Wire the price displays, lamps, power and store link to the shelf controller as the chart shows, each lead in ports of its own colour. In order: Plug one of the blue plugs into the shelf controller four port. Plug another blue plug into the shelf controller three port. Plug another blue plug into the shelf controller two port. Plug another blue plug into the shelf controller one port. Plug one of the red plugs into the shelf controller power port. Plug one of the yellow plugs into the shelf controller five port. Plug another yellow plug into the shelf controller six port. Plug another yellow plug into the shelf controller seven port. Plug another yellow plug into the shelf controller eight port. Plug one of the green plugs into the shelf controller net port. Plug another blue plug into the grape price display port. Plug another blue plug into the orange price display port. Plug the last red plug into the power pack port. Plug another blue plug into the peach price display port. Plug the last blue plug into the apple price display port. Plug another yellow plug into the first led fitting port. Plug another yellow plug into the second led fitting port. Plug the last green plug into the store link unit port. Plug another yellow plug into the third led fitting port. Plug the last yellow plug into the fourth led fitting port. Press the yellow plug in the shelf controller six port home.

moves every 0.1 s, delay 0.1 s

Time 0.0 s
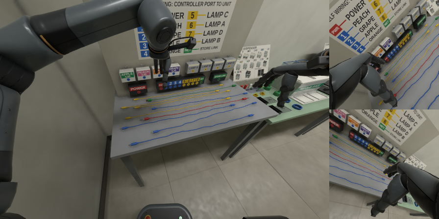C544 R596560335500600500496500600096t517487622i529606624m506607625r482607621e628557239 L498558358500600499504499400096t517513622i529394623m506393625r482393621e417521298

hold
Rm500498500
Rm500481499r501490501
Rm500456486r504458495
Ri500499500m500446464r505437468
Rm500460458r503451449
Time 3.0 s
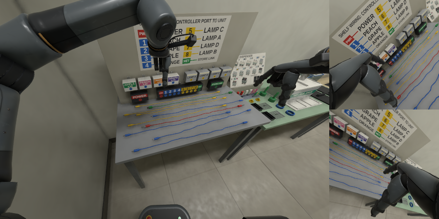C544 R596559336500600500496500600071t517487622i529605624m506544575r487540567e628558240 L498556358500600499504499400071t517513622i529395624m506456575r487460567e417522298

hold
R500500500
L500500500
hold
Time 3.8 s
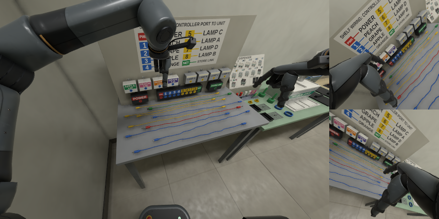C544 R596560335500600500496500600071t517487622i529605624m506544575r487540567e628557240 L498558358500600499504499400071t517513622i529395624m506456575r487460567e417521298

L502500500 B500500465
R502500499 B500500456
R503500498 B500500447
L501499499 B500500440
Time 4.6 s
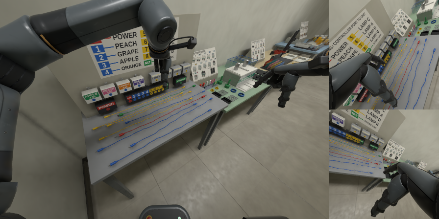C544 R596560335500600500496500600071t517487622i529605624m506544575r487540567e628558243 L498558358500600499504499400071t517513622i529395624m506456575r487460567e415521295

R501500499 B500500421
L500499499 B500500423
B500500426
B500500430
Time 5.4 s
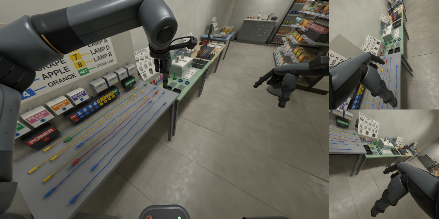C544 R596560335500600500496500600071t517487622i529605624m506544575r487540567e628558242 L498558358500600499504499400071t517513622i529395624m506456575r487460567e415521296

R498499501 L498500500 B500500471
R498500501 L497500500 B500500482
B500500493
R498500501 L498500500 B504500499
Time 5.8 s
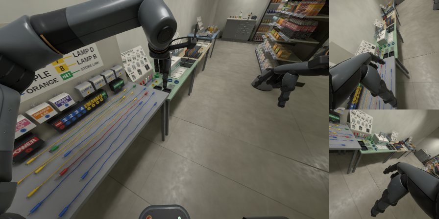C544 R596560335500600500496500600071t517487622i529605624m506544575r487540567e628558240 L498558358500600499504499400071t517513622i529395624m506456575r487460567e417521298

B513500499
R499500502 B523500497
B532500494
B540500493
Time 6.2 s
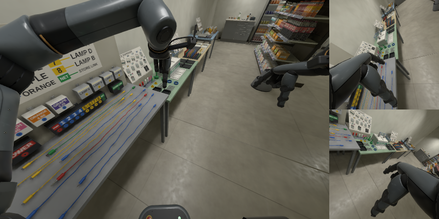C544 R596559336500600500496500600071t517487622i529605624m506544575r487540567e629558241 L498557358500600500504500400071t517513622i529395624m506456575r487460567e417521299

B548500491
B554499490
B559499489
B562499490
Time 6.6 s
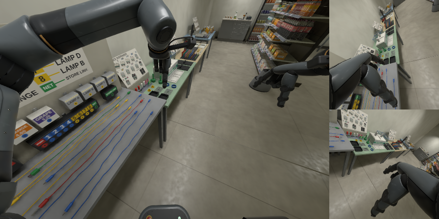C544 R596560336500600500496500600071t517487622i529605624m506544575r487540567e629557237 L498558358500600499504499400071t517513622i529395624m506456575r487460567e417521294

B565499491
B565499490
B564499490
B562499490
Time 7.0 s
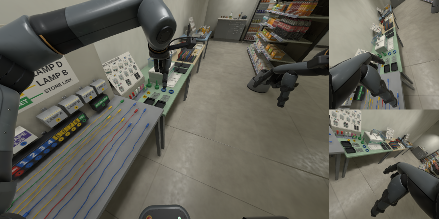C544 R596560335500600500496500600071t517487622i529605624m506544575r487540567e628557236 L498558358500600499504499400071t517513622i529395624m506456575r487460567e417521294

B559499491
B553500492
B547500493
B539500493
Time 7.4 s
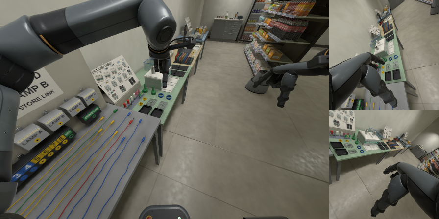C544 R596560335500600500496500600071t517487622i529605624m506544575r487540567e628557239 L498558358500600499504499400071t517513622i529395624m506456575r487460567e417521297

B531500494
B521500496
B512500498
B504500501
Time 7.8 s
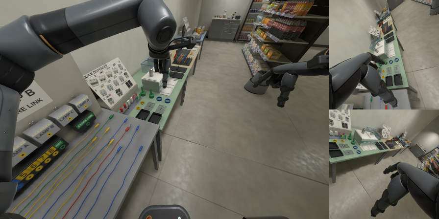C544 R596560335500600499496501600071t517487622i529605624m506544575r487540567e628557239 L498558358500600499504499400071t517513622i529395624m506456575r487460567e417521297

B500500507
B499500515
B499500524
L498501502 B500500533
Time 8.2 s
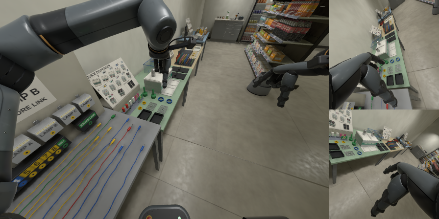C544 R596560336500600500496500600071t517487622i529605624m506544575r487540567e628557240 L498558358500600499504499400071t517513622i529395624m506456575r487460567e416521298

R498500502 B500500541
B500500548
L498499499 B500500553
R499499499 B500500559
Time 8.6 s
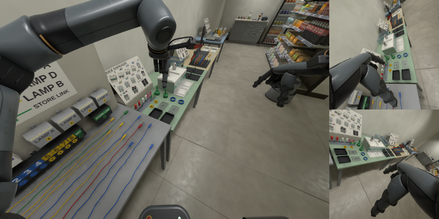C544 R596560336500600500496500600071t517487622i529605624m506544575r487540567e628557239 L498558358500600499504499400071t517513622i529395624m506456575r487460567e416521297

B500500565
B500500570
B500500574
R498500500 B500500577
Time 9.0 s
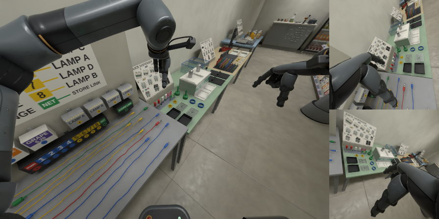C544 R596560336500600500496500600071t517487622i529605624m506544575r487540567e629557236 L497558358500600499504499400071t517513622i529395624m506456575r487460567e419521300

L499500499 B500500580
B500500581
B500500582
B500500581
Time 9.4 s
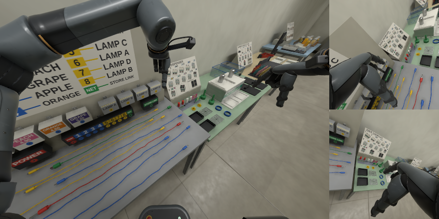C544 R595560336500600500496500600071t517487622i529605624m506544575r487540567e628557240 L497558358500600499504499400071t517513622i529395624m506456575r487460567e416521298

B500500580
B500500578
B500500576
B500500571
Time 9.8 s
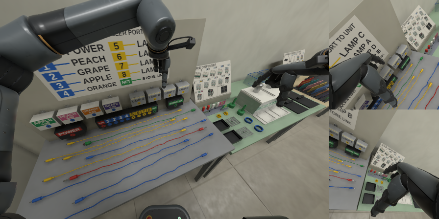C544 R595560336500600500496500600071t517487622i529605624m506544575r487540567e628557240 L497558358500600499504499400071t517513622i529395624m506456575r487460567e416521297

B500500566
B500500561
R501500499 B500500555
B500500548
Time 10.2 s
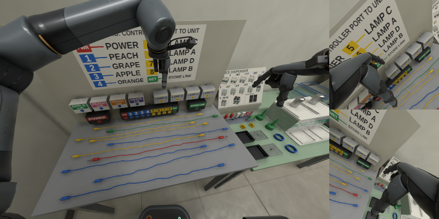C544 R595560336500600500496500600071t517487622i529605624m506544575r487540567e628557240 L497558358500600499504499400071t517513622i529395624m506456575r487460567e416521298

R501500499 B500500540
B500500533
L502499500 B500500526
B500500518
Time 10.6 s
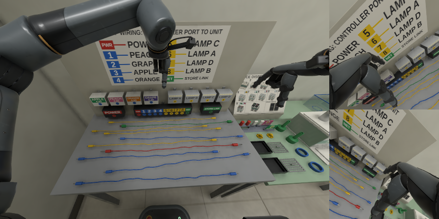C544 R596560336500600500496500600071t517487622i529605624m506544575r487540567e629557240 L497558358500600499504499400071t517513622i529395624m506456575r487460567e417521298

R502500499 L502500499 B500500509
hold
hold
L500500500
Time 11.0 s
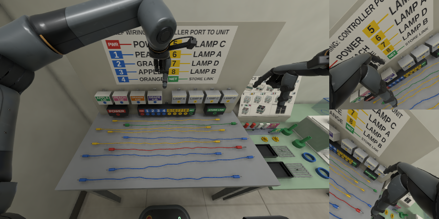C544 R596560335500600500496500600071t517487622i529605624m506544575r487540567e628557239 L498558358500600499504499400071t517513622i529395624m506456575r487460567e417521298

hold
hold
R501505498500501500500t500503501i499492502 Lt500497501i499508502
R504512497t500508502i499487502 Lt500492502i499513502
R506517495500502500500t500512501i499485498 Lt500488501i499515498
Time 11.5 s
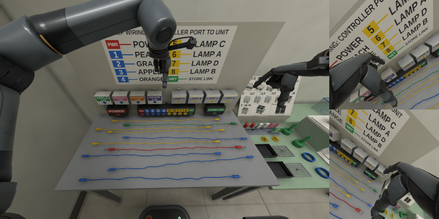C544 R596561335500600500497500600069t517488622i529603624m506544575r487540567e628558239 L498558358500600499504499400069t517512622i529397624m506456575r487460567e417521298

R507522494500503500500t500511501i499489495 Lt500489501i499511495
R508527493500503500500t500510497i499490489 Lt500490497i499510488
R509531492500503500500t500511491i499489487 Lt500489491i499511487
R510534491500504499500t500512485i499490490 Lt500488485i499510490
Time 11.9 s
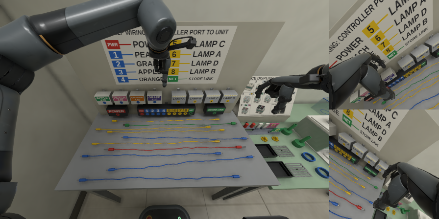C544 R599571333500600500500500600045t517502623i527584619m506544575r487540567e627566234 L498558358500600499504499400045t517498623i527416619m506456575r487460567e417521298

R510535491501504498500t500510487i499490495 Lt500490487i499510496
R510535491501504497500t500510493i499493499 Lt500490493i499508499
R510535491501504496500t500508498i500498500e492511477 Lt500492498i500502500
R509535491501504494500t500505499i499494498m500500499r500500499e493506477 Lt500495499i499506498m500500499r500500499
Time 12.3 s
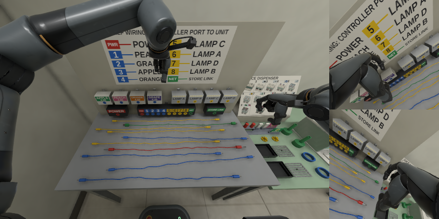C544 R604586329502600501506499600024t517517608i526571609m506544575r487540567e624575225 L498558358500600499504499400024t517483608i526430609m506456575r487460567e417521298

R509535491501504493500t500500499i500499500m500499500r500501500 Lt500500499i500501500m500500501r500499500
R509535491501504491500t500502500m500500501 Lt500498500m500500501r500500501
R510535491502504490500t500501500i500499500m500500501 Lt500499500i500501500m500500501r500500501
R509535491502504489500t501507498i500492497m500500498r500500498 Lt501493498i500507497m500500497r500500498
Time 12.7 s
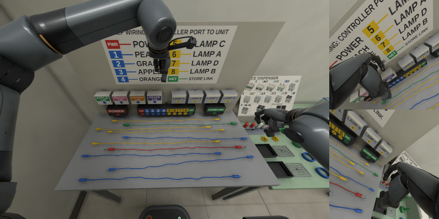C544 R609602325513599502512496599018t517521608i526568609m506543575r487541566e621578215 L498558358500600499504499400018t517479608i526432609m506456575r487459567e417521298

R509535491502504488500t500500499i500499500m500500499r500499500 Lt500500499i500500499m500500499r500500499
R509535492502504487500t499500500i500503501 Lt499500500i500497501
R508534492503504487500t499499501m500500501 Lt499501501m500500501r500500501
R507529493502503488500t500500501 Lt500500501i500498501
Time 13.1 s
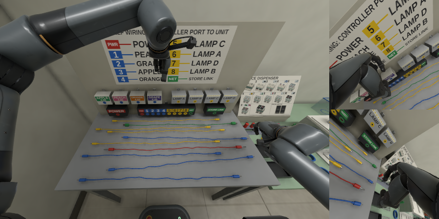C544 R613615322528596504517491598013t518525607i526565608m506544574r487540566e617581208 L498558358500600499504499400014t518475607i526435607m506456574r487460566e417521298

R506524494502503490500i500501500e494506495
R505518495502502492500
R503514496501501494500
R501508498500501497500
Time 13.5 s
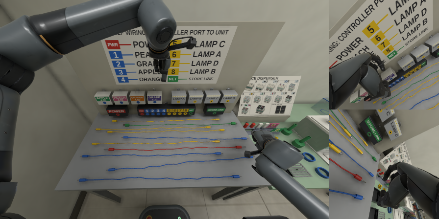C544 R617628318546589505519484597015t517524608i526568609m506543575r487540567e614584205 L498558358500600499504499400016t517476608i526432609m506456575r487459567e417521298

hold
hold
hold
hold
R501505499500500496500
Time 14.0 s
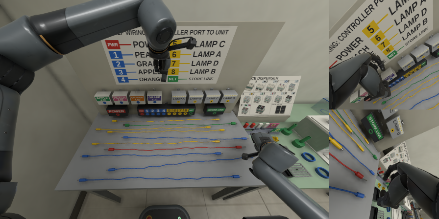C544 R617630318548588505520484597015t517524608i526569609m506543575r487540567e614585205 L498558358500600499504499400016t517476608i526432609m506456575r487459567e417521298

R501512497500500492500
R501522495500500487500
R501531493501501483500
R500535492501501481500e491517504
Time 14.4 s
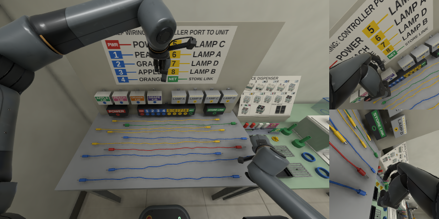C544 R618634317556583505518482597015t517524608i526569609m506543575r487540567e612588205 L498558358500600499504499400016t517476608i526432609m506456575r487459567e417521298

R500534492500500482500
R500524496500499489500
R500514499500500496500
R500506499
